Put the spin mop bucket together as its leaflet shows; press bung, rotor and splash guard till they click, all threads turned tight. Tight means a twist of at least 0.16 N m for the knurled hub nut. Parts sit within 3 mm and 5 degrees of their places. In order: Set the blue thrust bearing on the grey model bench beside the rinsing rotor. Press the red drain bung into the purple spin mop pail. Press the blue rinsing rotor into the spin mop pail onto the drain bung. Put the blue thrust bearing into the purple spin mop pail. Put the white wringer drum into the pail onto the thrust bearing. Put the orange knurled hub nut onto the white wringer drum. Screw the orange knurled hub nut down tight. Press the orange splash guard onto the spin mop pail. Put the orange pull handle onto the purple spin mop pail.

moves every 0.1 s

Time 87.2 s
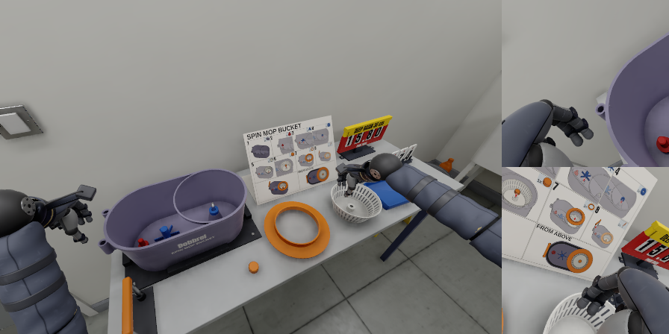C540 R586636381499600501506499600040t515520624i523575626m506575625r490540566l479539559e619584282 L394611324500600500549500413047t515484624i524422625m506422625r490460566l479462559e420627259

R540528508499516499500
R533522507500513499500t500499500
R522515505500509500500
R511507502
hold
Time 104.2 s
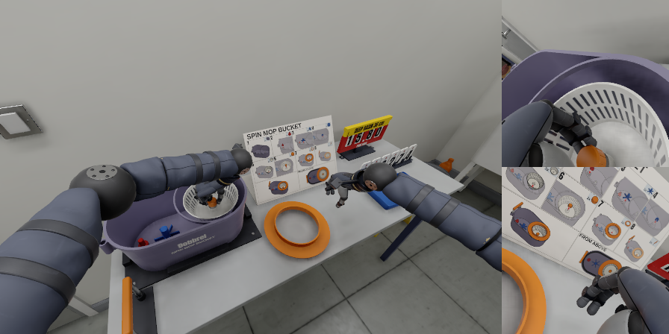C540 R572636371500600500484500599043t515517624i524576626m506575625r490540565l479539559e621584279 L465636367500600500600500492024t516475624i524435625m506436626r490457556l478458551e437564311

hold
L500501501500523499500e481488499
L500501501500546499500
L500501500500555500500
L500501501500555500500e456482490
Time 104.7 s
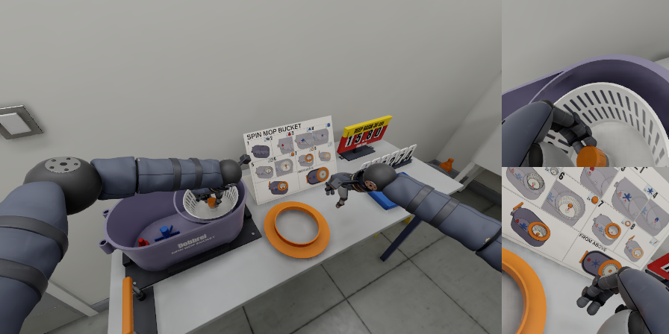C540 R572636371500600500484500599043t515517624i524576626m506575625r490540565l479539559e621584280 L465636367500600500575500434025t516475624i524435625m506436626r490457556l478458551e425558309

L500501501500555500500t499485496i499507498
L500501501500555500500e458489485
L500501500499555499500e461489483
L500501500500554499500
L500501500500544499500e481491490
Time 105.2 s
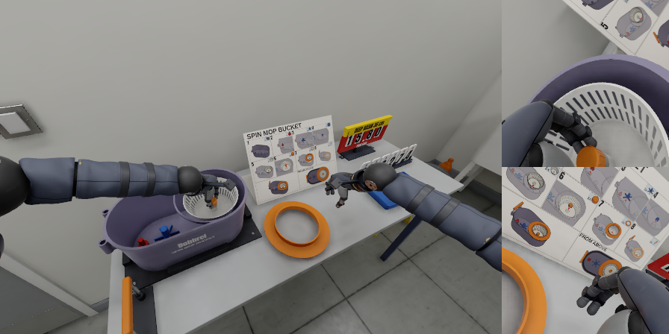C540 R572635371500600500484500599043t515517624i524576626m506575625r490540565l479539559e621584279 L465636367500600500484500401025t515475624i524436625m506436626r490457556l478458551e404551302

L500501500500533500500e494486496
L500502500500528500500
L500501500499525499500e503486500
L499501501500516499500
hold
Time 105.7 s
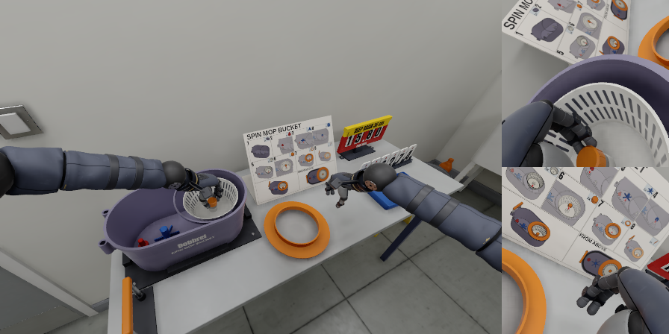C540 R572636371500600500484500599043t515517624i524576626m506575625r490540565l479539559e621584279 L465636367500600500445500417025t515476624i524436625m506436626r490457556l478458551e403545301

hold
hold
hold
Le495508498
Le490518496
Le487525494
